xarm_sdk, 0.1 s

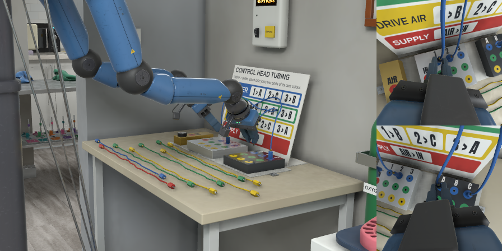R 648 -141 88, 60 28 -75, 42 -91 0, 14. L 649 69 87, 59 -28 -75, -42 -91 0, 14. Base. Camera -380 -1514 466, 49 85 -20, 87 -50 1
right.set_servo_cartesian([648.1, -140.6, 87.6, -179.6, -41.3, 24.6])
right.set_gripper_position(124)
left.set_servo_cartesian([648.7, 68.8, 86.6, 179.7, -41.1, -24.9])
left.set_gripper_position(124)
base.move(0.0, 0.0, 0.0)

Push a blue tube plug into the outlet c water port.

right.set_servo_cartesian([648.8, -141.7, 70.5, -179.9, -42.3, 24.8])
right.set_gripper_position(0)
left.set_servo_cartesian([649.5, 69.5, 69.9, 180.0, -41.5, -25.2])
left.set_gripper_position(0)
base.move(0.0, 0.1, 0.0)
